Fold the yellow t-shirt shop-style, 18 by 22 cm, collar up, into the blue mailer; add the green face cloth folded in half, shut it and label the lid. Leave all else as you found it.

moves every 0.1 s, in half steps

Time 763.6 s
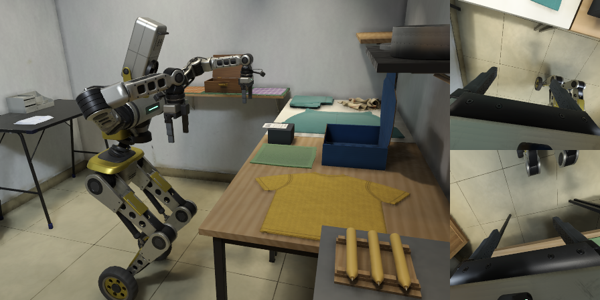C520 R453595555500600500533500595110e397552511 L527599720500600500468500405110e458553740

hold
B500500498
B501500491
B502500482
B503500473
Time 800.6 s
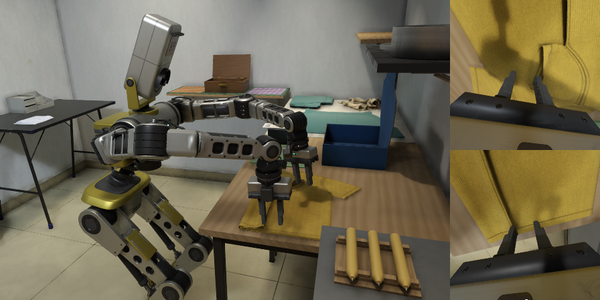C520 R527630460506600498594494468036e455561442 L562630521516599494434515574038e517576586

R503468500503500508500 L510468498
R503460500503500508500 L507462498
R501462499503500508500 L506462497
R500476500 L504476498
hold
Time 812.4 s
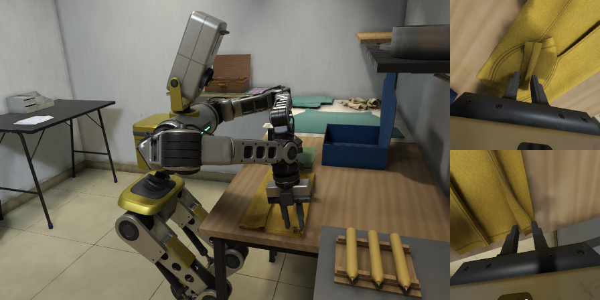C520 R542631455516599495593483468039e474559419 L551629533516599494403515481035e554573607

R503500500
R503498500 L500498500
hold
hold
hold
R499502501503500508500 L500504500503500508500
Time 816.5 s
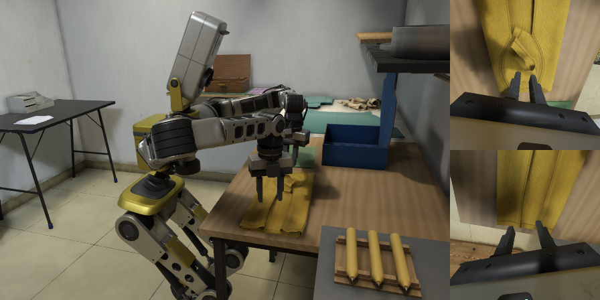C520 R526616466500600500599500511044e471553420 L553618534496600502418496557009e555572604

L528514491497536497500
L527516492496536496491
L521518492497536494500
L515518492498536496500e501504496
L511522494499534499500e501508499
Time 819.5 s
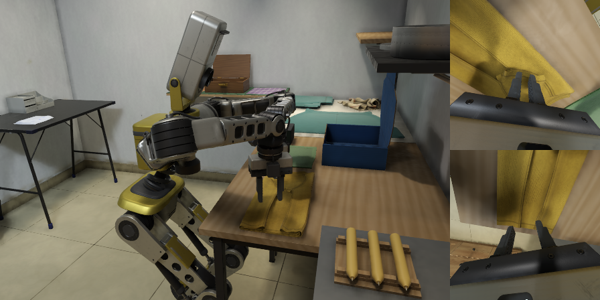C520 R526616466500600500599500511044e471553420 L538624526500600500483500599020e556576595

L505448510500512500500
L506452511500512500500
L504470507
hold
hold
hold
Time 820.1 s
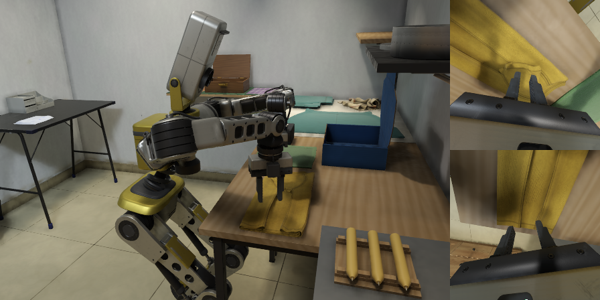C520 R526616466500600500599500511044e471553420 L539615528500600500489500599020e556572597

R498500526500490500500 L526504510499508501504
R496500551500482500500 L553508519497514503507
R496500562500478500500 L564508525496516504500
R495500561500476500500 L562508522496516504504
R496500560500476500500 L560508521494516503500
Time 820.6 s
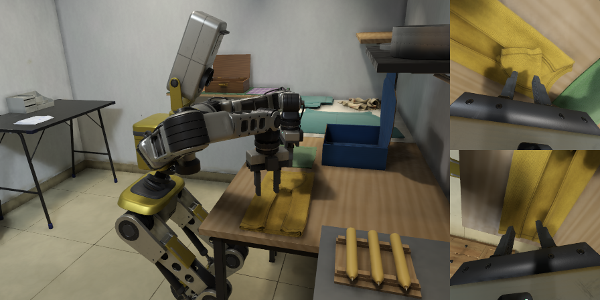C520 R525615478500600500597500526044e478551424 L551617532497600497501503600031e555575604

R498500561500478500500e536482531 L557508521494516503503
R498500558501478501500e535482533 L553506519496518502500e495504520
R498500558500476500500 L549506518497518503504e496504516
R499500557500476500500 L544506517497516503500e496502513
R502500557500478500500 L540506516494516503503e496504513
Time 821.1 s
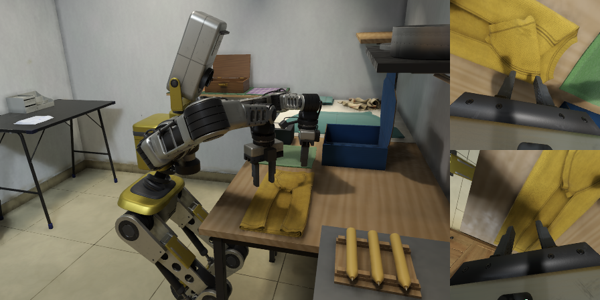C520 R525616494500600499588500547044e488547434 L566619537493600494516507598038e554577610

R503500555503478500500 L534504513494516503500e499510507
R506500555503478500500 L527504512494516503504e499512507
R507500554500478500500 L519506509497516503500e499504504
R507500554500476500500 L512506508497516503500
R509500552500476500500 L506504505
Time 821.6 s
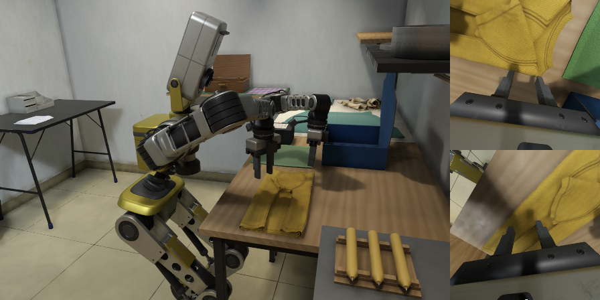C520 R526616509500600500576500565044e498546444 L572620540489599492531512594045e554579611

R510500551500478500500 L503504506
R512502549500482500500 L503504506
R513502548499484501500 L502504504
R513502548496486502500 L502504504
R514504549496486502500 L500504506
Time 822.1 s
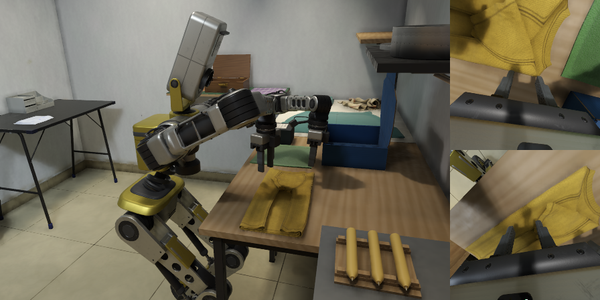C520 R529616523499600498564502577044e506547457 L573621542489599492532512594045e553580612

R513506548497486503500e523502552 L500504506
R514508546497486503500 L502504504
R514508546497486500500 L503504503
R514508546497486500500 L502504504
R514510546497486503500 L500502503
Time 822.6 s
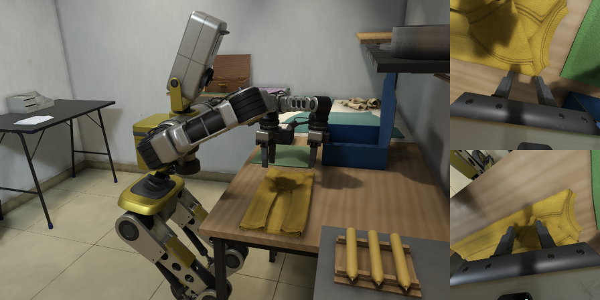C520 R533618536498600495553506585044e512549471 L573623543489599492532512594045e553580613

R514512546497486503500 L500502503
R514512546497486500500 L501502501
R513512545497486500500 L501502501
R514512543496486502500
R516512545497486503500 L499504501
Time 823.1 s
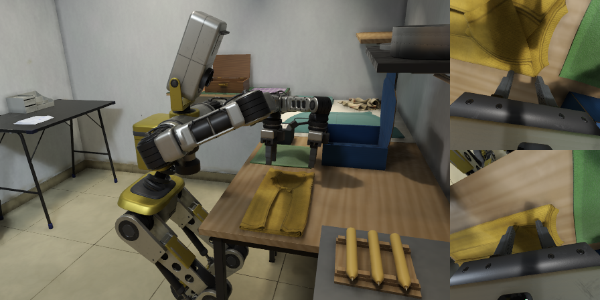C520 R537621548496600491541510591044e516554486 L574623543489599492532512594045e553581614

R516514545497486503500
R514514541497486500500
R508508524
R502502507500496500500
hold
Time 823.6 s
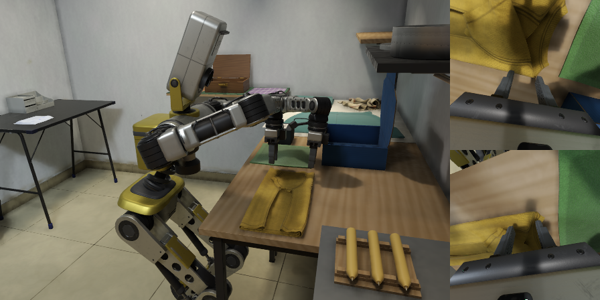C520 R540624556496599488532512594044e516558496 L573623543489599492532512594045e553581614

hold
R500512500 L500514500499500499500
R501526501 L499526501
R501530501 L500530503500500497500
R500526500 L500526503
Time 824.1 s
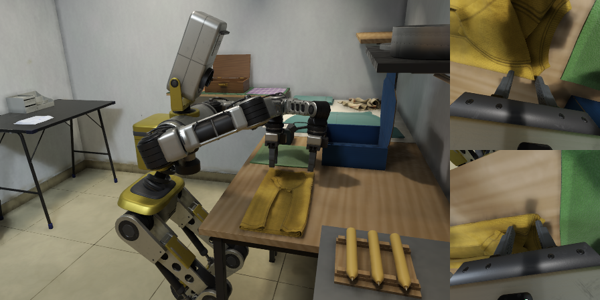C520 R540628556496599489532512594044e517560496 L573628544490599491532512594045e552583615

R500524500501500499500 L499522501500500497500
R500520500 L500520500500500497500
R500514500 L500516500
R500514500 L500512500
R500512500 L500510500
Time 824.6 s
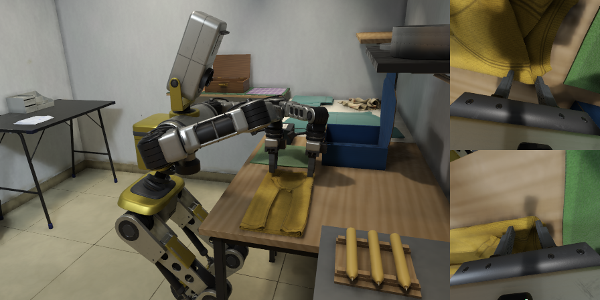C520 R540633556497599489532511594044e518563496 L573633544491599491532511594045e552585616

R500510500 L500510500
R500508500 L500508500
R500506500 L500506500
hold
hold
hold
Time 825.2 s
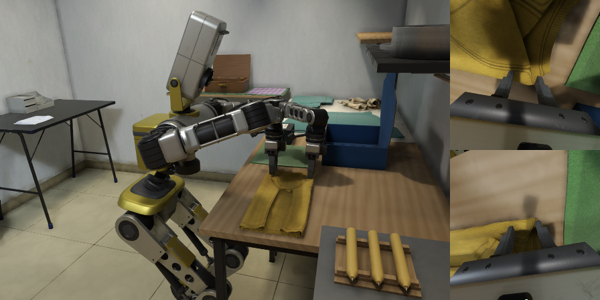C520 R540634556497599489532511594044e518563496 L573634544492599491532511594045e552586616

R499504499500500500496 L500504500500500500494
R499504499499500501490 L499504499500500500490
R498502496 L498502496
R498502496500500500496 L498502496500500500494
R498502496 L498502496
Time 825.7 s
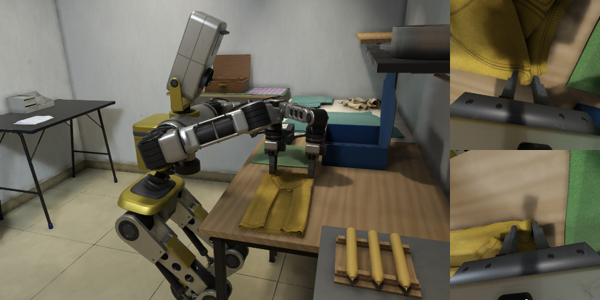C520 R540634556497599490532511594030e518563496 L573634543492599491532511594030e552586616

R498502496499502501494 L500502497500500500495
L500502497
R500502497500500500495 L500502497500500500494
R498502496 L498502496
R498502496500500500494 L498502496500500500494
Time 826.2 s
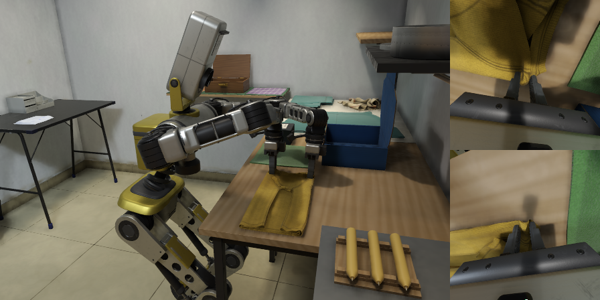C520 R540635555497599489532511594015e518563495 L573634542492599491532511594015e552586615

R500502497
R500502497500500500495 L499502499501500501495
L500502497
R500502497501500501496 L500502497500500500495
R498502496 L500502497
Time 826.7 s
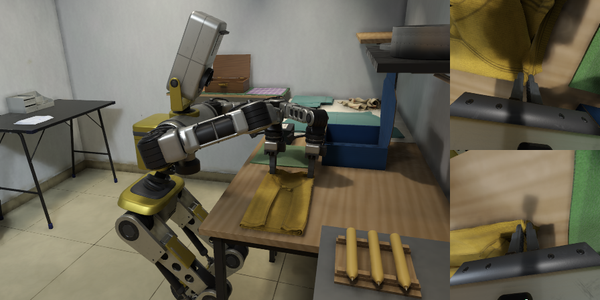C520 R540634554497599490533511594008e518563494 L572634542492599491532511594009e553586614

L498502496
R497502497
R498502496 L498502496
hold
hold
hold
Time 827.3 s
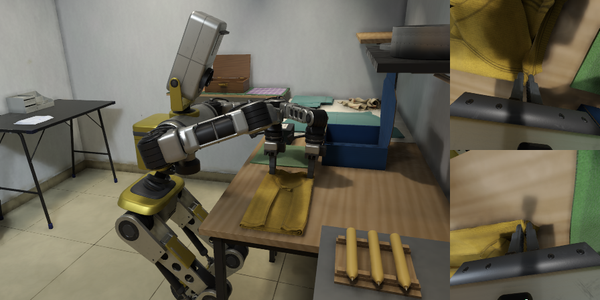C520 R539634554497599490533511594008e518563493 L572634541492599491532511594008e553586614

R498488496 L500490497
R497476494 L500476494503500500500
R497470494503500500500e494478486 L500470492
R498468493504500498500e494476483 L497470492504500498500
R497468492e494478483 L498468490
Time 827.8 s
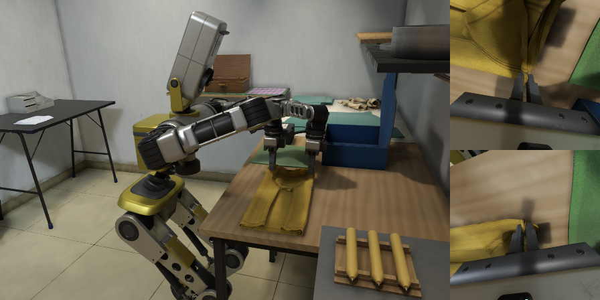C520 R539629552497600491533509594007e517559490 L572629540492599493532509594008e554583611

R495470490503500500500 L498468490503500500500
R497470492503500500500 L498470490503500500500
R497470489503500500500 L498470490504500498500
R497470489503500500500 L498470490
R497470489503500500500 L497470489501500499500
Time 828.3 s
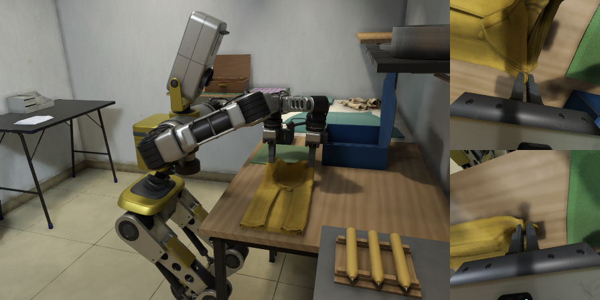C520 R538620549498600494533506594007e516554485 L571620537493600496532506594008e555579607

R494470489503500500500 L495472487503500500500
R495472487501500499500 L495472487503500500500e502480483
R495472487501500499500 L497472486501500499500e501474484
R495470485 L497472486501500499500e502482480
R494470483503500500500 L495470485e502486480
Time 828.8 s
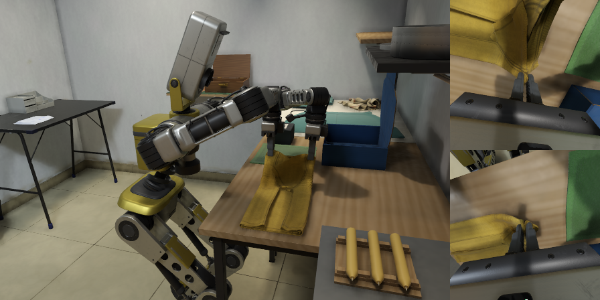C520 R537612546499600496533504594007e514550480 L570612533494600498532504595008e555574602

R494472483 L494470483501500499500e501480479
R494472483 L495472482e499470477
R495472482501500499500 L495472482503500500500e497466480
R494472480 L495472482503500500500e496468477
R492472479503500500500 L494472480
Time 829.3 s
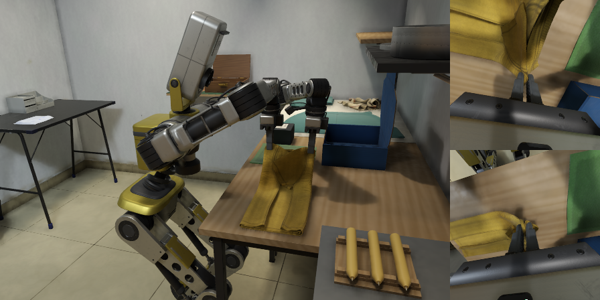C520 R535604541500600498533502595007e511546474 L568604529494600500532502595008e555566597

R492472479 L494472480501500499500e495472479
R492472479 L492472479501500499500e492462476
R494472478 L494472478501500499500
R495476479503500500500 L495474479501500499500
R495484487 L495484487
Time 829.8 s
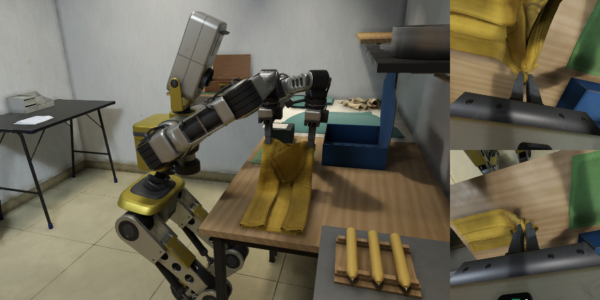C520 R533597535500600500533500595007e508544467 L567597523495600501533500595008e553559590

hold
L500500500
hold
hold
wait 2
R508498521 L508498521e496490519
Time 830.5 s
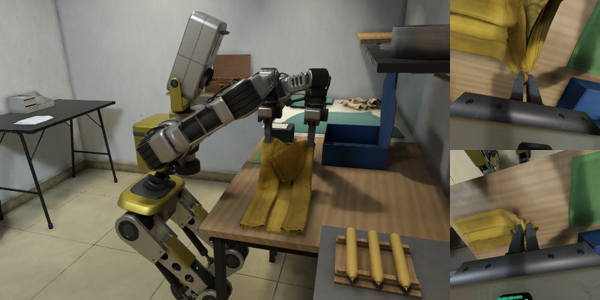C520 R533596535500600500533500595007e508543467 L566596522495600501533500595008e553559590

R514496541 L514496541e493482537
R516496548 L516496548500500500500e494488538
R513498542 L514496541e497498533
R513498536 L513496536e497502530
R511498532 L512498534e497502527
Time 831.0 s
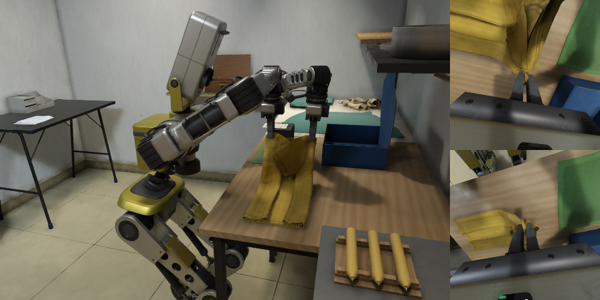C520 R537595545500600500533500595007e510544478 L570595533495600501533500595008e552557599

R508498527 L509498528
R506498522 L508498524
R506498520 L506500520
R505500515 L506500514
R503500508 L503500508
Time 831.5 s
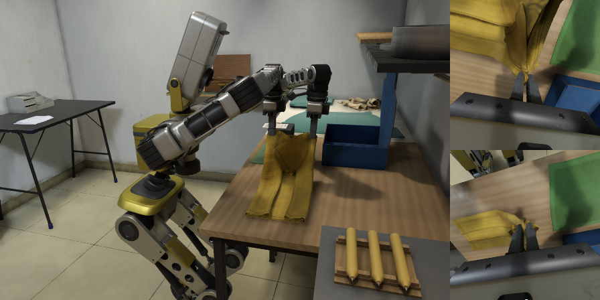C520 R539595551500600500533500595007e511544485 L572595539495600502533500595008e551558604

R502500504 L502500504
R500500500 L500500500
R498502496 L498500496
R497502492 L498502490
R495502487 L497504486
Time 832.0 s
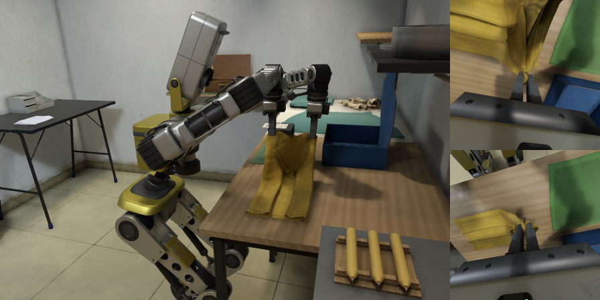C520 R539595551500600500533500595007e511545484 L572595539495600502533500595008e551558604

R495504482 L495504482
R492504476 L494504478
R491506472 L491504472
R490506469 L489506468
R489506465e493494463 L487506464
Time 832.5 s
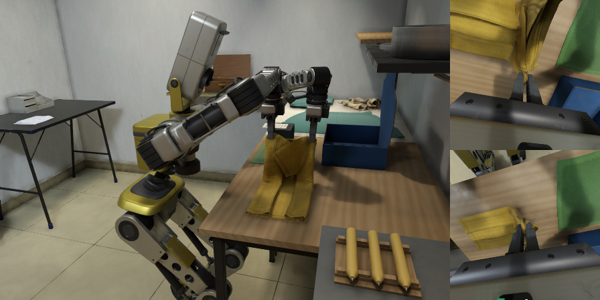C520 R537596544500600500533500595007e510544477 L570596532495600502533500595008e552558598

R486508459e490494458 L487508461
R484508455 L484508455
R483508451 L484510450e500494456
R483508445 L483508445
R483508445 L483508448
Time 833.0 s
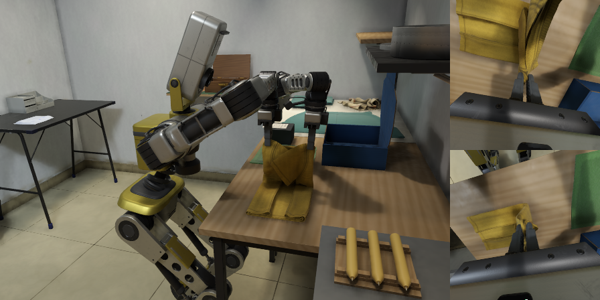C520 R532599532500600500533500595007e507544464 L565598519495600502533500595008e552557588

R488506466 L490506466
L497502489
hold
hold
hold
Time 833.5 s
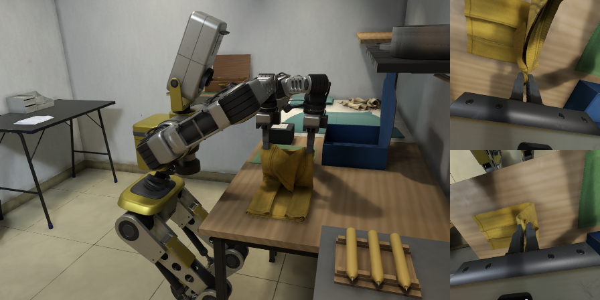C520 R531599527500600500533500595007e506545459 L564599515495600502533500595008e552558584

R500500500
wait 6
R495510487501500499500 L497510486501500499500
R491522475504500498500 L492522473504500498500
R489526468 L489528468506500497500
R491526472504500498500 L491526472
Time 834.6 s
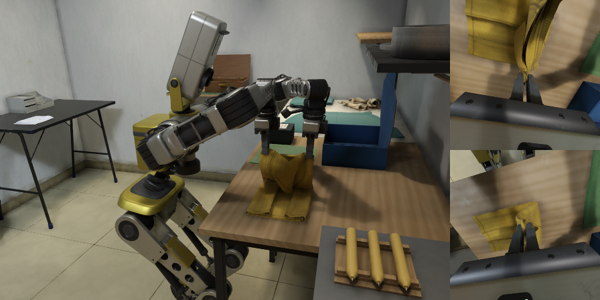C520 R529603523501600502533498594007e505547454 L563603511496600504533497595008e552559579

R489526473504500498500 L492526473503500497500
R491526472506500500500 L492526473504500498500
R492524473e486510468 L492524473504500498500e493502469
R492524476504500498500 L494524475504500496500
R491524478504500498500 L492524476504500496500
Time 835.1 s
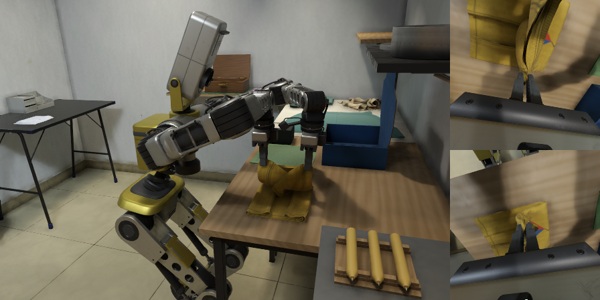C520 R527610516502600506533493594007e501550445 L560610504499600508532493594008e551560571

R491524478504500498500 L492524476504500498500
R492524479504500498500 L494524478504500498500
R492524479 L492524479
R492522479503500500500 L494524480501500499500
R492522482504500498500 L494522480504500498500
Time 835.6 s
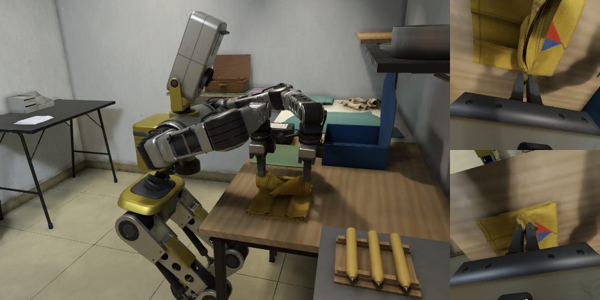C520 R525616510504599510532490594007e498555437 L558617498500599511532490594008e549564563

R492524482504500498500 L494522480504500498500
R494524480503500500500 L494524480504500498500
R494522483503500500500 L495524482
R494522483504500498500 L494522483503500497500
R494522483504500498500 L495522485503500497500
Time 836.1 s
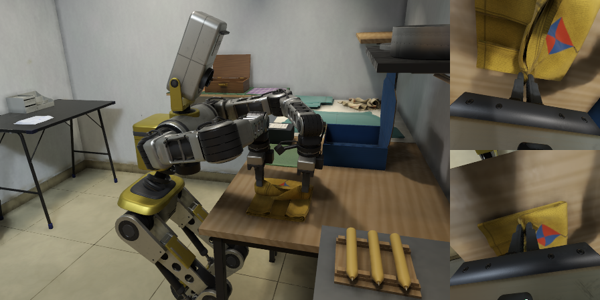C520 R523623505505599513532486594007e494560431 L556623493501599515532486594008e547567556

R495522485504500498500 L495522485504500498500
R494522486 L495522485
R494520489503500500500 L495520487504500498500
R496512493 L498512493
hold
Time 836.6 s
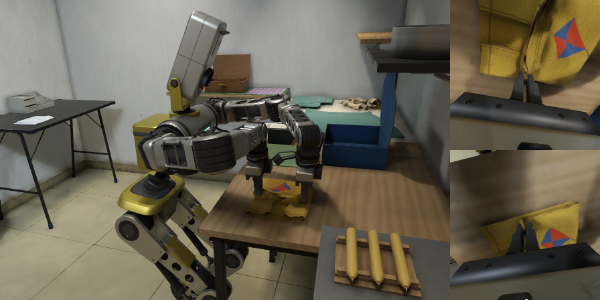C520 R521628502506599516532483593007e490564427 L555628489502598518532482593008e545570551

hold
L500500500
hold
R499500499 L500500497
R497502492e493494499 L498502490497500500500
R495504487499500501500 L497504486
R495504487496500502500 L498502487496500502500e495496490
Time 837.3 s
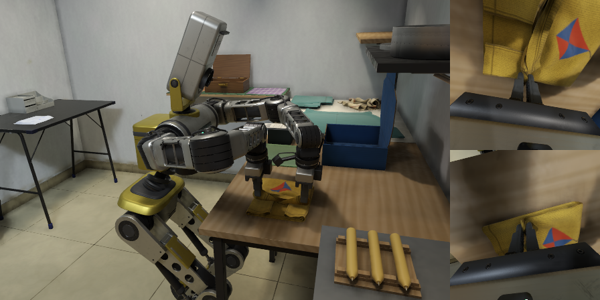C520 R521628500505599516532483593007e489563426 L555628488502599517532483593008e544571550

R495502490 L498502490
R496502493497500500500 L498502493497500500500
R497502494499500501506 L498502493497500500505
R499500499499500501500 L500500497
R500500500
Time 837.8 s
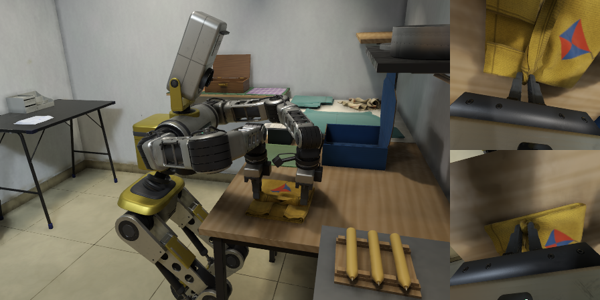C520 R520629498505599513532486594013e489563426 L554629486501599514532486594013e544571549

R501500501500500500497
hold
R500500500
R500500500500500500514 L500500500500500500512
hold
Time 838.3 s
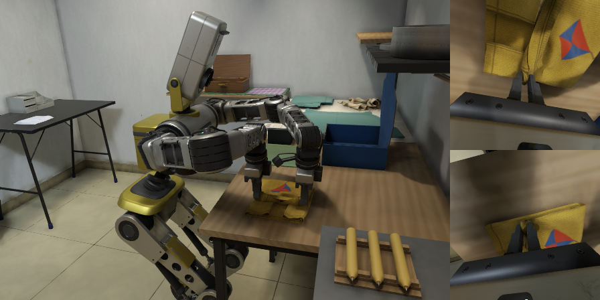C520 R520629499505599513533486594021e489563426 L554629486501599514532486594023e544570549

hold
hold
R500500500500500500513 L500500500500502500513
R500498500
L500498500500500500500
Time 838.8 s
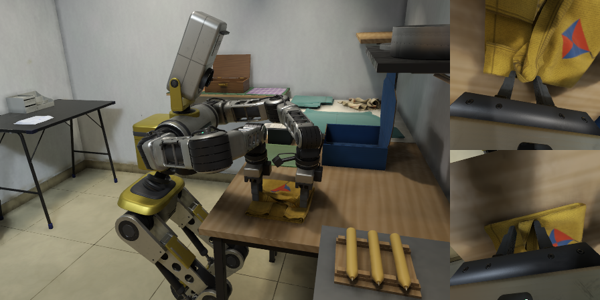C520 R520629499504599513532486594038e489563426 L554629486502599514533486594038e544570549

hold
hold
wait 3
R500500500500500500513 L500500500500500500512
hold
R500498500 L500498500
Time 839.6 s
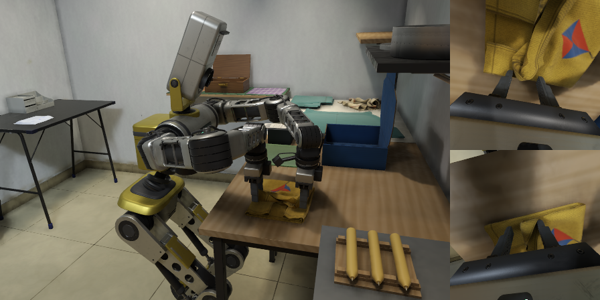C520 R520629499505599513533486594051e489563426 L554628486501599514532486594050e544570549

hold
hold
hold
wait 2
R502498507494500500508 L500498508496500502508
R506496514489500500516 L502496518490500505517
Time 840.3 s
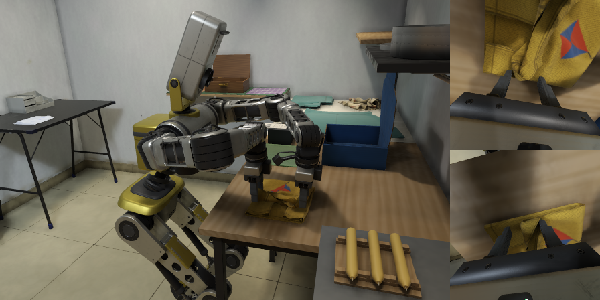C520 R520628499504599511533489594067e490562427 L554628487501599512533488594067e545570551

R508494515487500499500 L504494523489500506500
R506496511487500499509 L499496518489500506508
R503498508487500499500 L496498513489500506500
R503500506486500500500 L497500509489500506500
R504504501484500502500 L496504504486500506500
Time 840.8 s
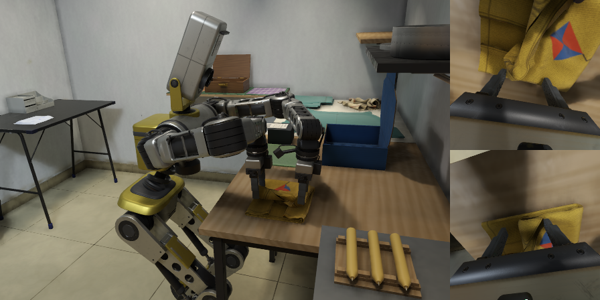C520 R522627502505600498532501595076e497558435 L554627491495600501533501594075e550570561

R504508498486500503500 L496508502486500506500
R503508497485500505500 L497508500486500506500
R501506496485500505500 L496506499487500505500
R501504499 L497504500492500503500
hold
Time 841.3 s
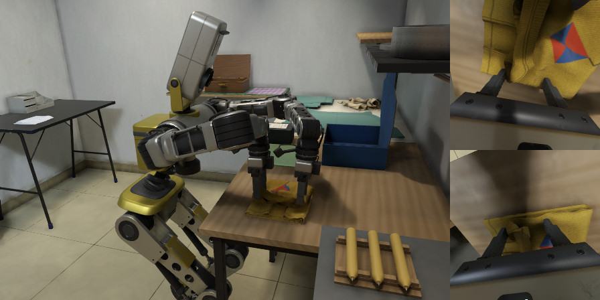C520 R522629501501599487532512594076e502556442 L553629491491599490533512594075e553573568

hold
hold
hold
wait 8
L499500499
R498496493499500501500 L497496494497500500500
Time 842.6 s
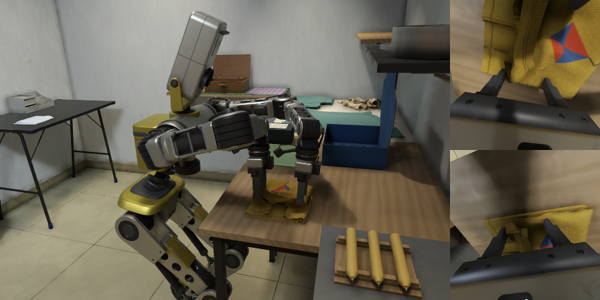C520 R522629501501599487532512594076e502556441 L553629491491599491533512594075e553573568

R497490486496500502500 L494492489496500502500
R494490483496500502500 L494490483496498502500
R494494480496500502497 L492492479496500502497
R494496478494500503497 L492496476494500500500e495496487
R492498473493500502500 L491500475493500502500e495496487
